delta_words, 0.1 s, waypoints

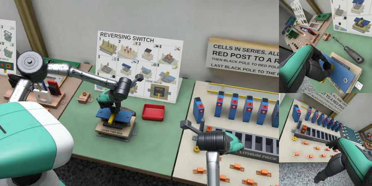R 218 857 585, 0 100 0, 68 0 73, 96, tips 15 -12 123, 21 106 124, 4 106 125, -13 107 122, -28 104 102. L -159 945 896, 1 100 0, 71 0 -70, 11, tips 14 -27 124, 15 -64 125, 6 -44 63, -10 -42 56, -22 -42 51. Base. Camera 1926, -4 69 72, 100 5 0

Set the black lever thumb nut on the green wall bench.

R right 0 L left 1 up 1 ccw 18 close 11t502488497i501512496m500500500r500500501l500500500 B500500500
